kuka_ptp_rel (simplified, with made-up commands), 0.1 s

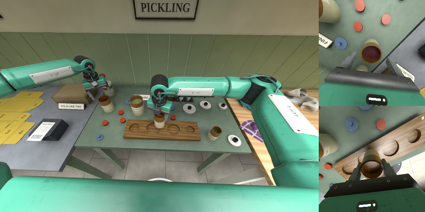R joints 86 18 -90 110 -95 91 -70, 473 14 124, 1 -1 -100, -33 -95 1, 59. L joints 100 57 -107 92 -85 81 60, 622 388 131, -1 0 -100, -45 89 0, 92. Torso joints 603. Base. Camera 135 5 592, 67 2 -75, 3 -100 0

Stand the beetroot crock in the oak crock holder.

R: PTP_REL {A1 0.49, A2 -2.73, A3 -0.18, A4 -1.93, A5 0.47, A6 -0.14, A7 -8.70}
R: GRIP(48.7)
L: PTP_REL {A1 0.19, A2 -0.03, A3 0.10, A4 -0.09, A5 0.19, A6 0.28, A7 0.07}
SET_torso({t1 -2.3})
